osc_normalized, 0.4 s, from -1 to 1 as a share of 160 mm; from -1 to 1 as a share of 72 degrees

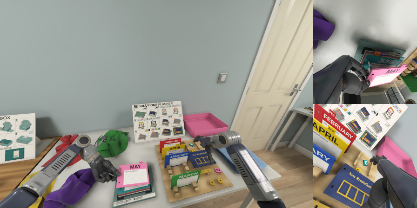R 523 -397 75, 0 0 -100, 100 0 0, 96, tips 15 -36 106, 21 130 107, 4 130 108, -12 131 105, -30 123 86. L 475 94 94, -55 -83 -11, -1 -13 99, 0, tips 14 -39 124, 23 -53 125, 6 -53 125, -10 -43 56, -22 -41 51. Base. Head -12 24. Camera 124 -20 615, 89 -19 -41, -21 -98 0

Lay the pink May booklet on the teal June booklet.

[0.000, 0.000, 0.000, 0.000, 0.000, 0.000, -1.00, 0.000, 0.000, 0.000, 0.000, 0.000, 0.000, 0.000, 0.000, 0.000, 0.000, 0.000, 0.000, 0.000, 0.000, 0.000, 0.002, 0.001, -0.049, -0.006, 0.003, 0.007, 1.00, 0.000, 0.000, 0.000, 0.000, 0.000, 0.000, 0.000, 0.000, 0.000, 0.000, 0.000, 0.000, 0.000, 0.000, 0.000, 0.000, 0.000, 0.000, 0.000, 0.000]
